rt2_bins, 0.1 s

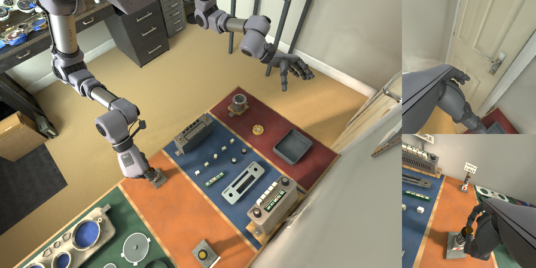R 343 -355 91, 8 16 -98, 91 -42 1, 4, tips 12 32 109, 22 58 110, 5 45 62, -12 43 56, -28 40 51. L 496 255 191, 79 -21 -58, -26 -97 -1, 96, tips 15 12 123, 26 -105 124, 5 -106 125, -16 -106 122, -40 -102 103. Base. Camera 681 -345 778, -41 28 -87, 67 73 -8

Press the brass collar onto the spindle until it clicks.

0 128 128 128 128 128 128 251 126 122 131 128 134 131 128 128 128 128 128 128 128 128 128 128 128 128 128 128 128 0 128 128 128 128 128 128 128 128 128 128 128 128 128 128 128 128 128 128
